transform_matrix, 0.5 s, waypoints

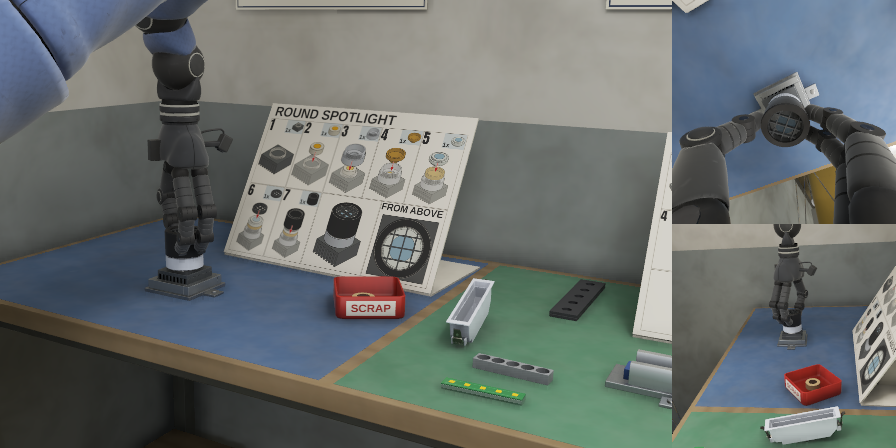R 708 -127 87, 0 1 -100, -60 -80 -1, 49, tips 0 -36 176, 15 36 178, -15 35 178. Base. Camera -357 -812 402, 90 36 -23, 38 -93 1
matrix: 0.798 -0.603 0.001 0.708 -0.603 -0.798 0.006 -0.127 -0.003 -0.005 -1.000 0.087; gripper: 0.049; thumb: 0.000 -0.036 0.176; index: 0.015 0.036 0.178; middle: -0.015 0.035 0.178
base: 0.000 0.000 0.000

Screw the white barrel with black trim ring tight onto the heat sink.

matrix: -0.085 -0.996 -0.003 0.707 -0.996 0.085 0.003 -0.128 -0.003 0.003 -1.000 0.087; gripper: 0.034; thumb: 0.000 -0.012 0.169; index: 0.015 0.016 0.173; middle: -0.015 0.017 0.174
